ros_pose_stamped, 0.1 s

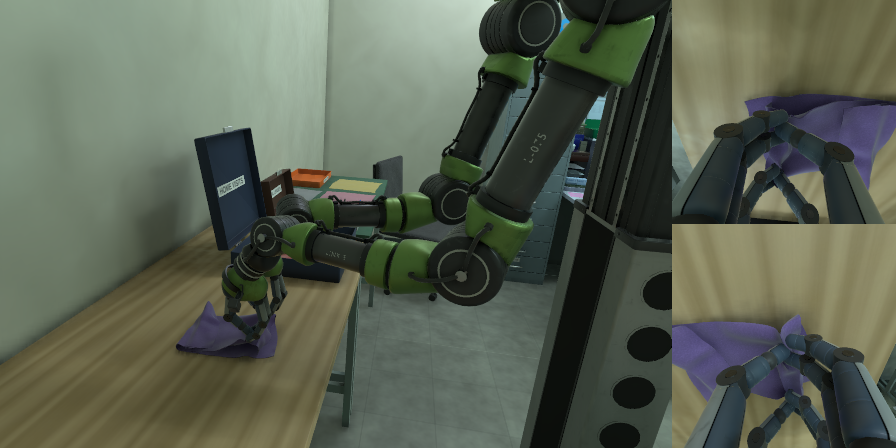R 570 -36 869, -3 8 -100, -100 -1 3, 0, tips 0 -2 144, 12 10 143, -12 6 147. L 569 53 868, -3 -8 -100, 100 1 -3, 0, tips 0 -1 139, 12 -4 144, -12 -2 143. Base. Camera 291 768 1356, 14 -94 -31, -99 -16 5
right_pose: {position: {x: 0.5701, y: -0.0358, z: 0.8687}, orientation: {x: -0.710, y: 0.703, z: 0.036, w: 0.017}}
right_gripper: {position: 0.0000}
right_thumb: {thumb_x: 0.0000, thumb_y: -0.0019, thumb_z: 0.1438}
right_index: {index_x: 0.0115, index_y: 0.0099, index_z: 0.1430}
right_middle: {middle_x: -0.0115, middle_y: 0.0059, middle_z: 0.1466}
left_pose: {position: {x: 0.5693, y: 0.0533, z: 0.8680}, orientation: {x: 0.702, y: 0.711, z: -0.039, w: 0.020}}
left_gripper: {position: 0.0000}
left_thumb: {thumb_x: 0.0000, thumb_y: -0.0010, thumb_z: 0.1395}
left_index: {index_x: 0.0115, index_y: -0.0043, index_z: 0.1443}
left_middle: {middle_x: -0.0115, middle_y: -0.0018, middle_z: 0.1434}
base: {forward: 0.0000, left: 0.0000, turn_left: 0.000}

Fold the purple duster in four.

right_pose: {position: {x: 0.5670, y: -0.0352, z: 0.8580}, orientation: {x: -0.710, y: 0.703, z: 0.037, w: 0.017}}
right_thumb: {thumb_x: 0.0000, thumb_y: 0.0242, thumb_z: 0.1251}
right_index: {index_x: 0.0115, index_y: -0.0029, index_z: 0.1371}
right_middle: {middle_x: -0.0115, middle_y: -0.0201, middle_z: 0.1324}
left_pose: {position: {x: 0.5663, y: 0.0539, z: 0.8572}, orientation: {x: 0.702, y: 0.711, z: -0.039, w: 0.020}}
left_thumb: {thumb_x: 0.0000, thumb_y: -0.0165, thumb_z: 0.1299}
left_index: {index_x: 0.0115, index_y: 0.0136, index_z: 0.1343}
left_middle: {middle_x: -0.0115, middle_y: 0.0132, middle_z: 0.1349}
base: {forward: 0.0000, left: -0.0002, turn_left: 0.000}
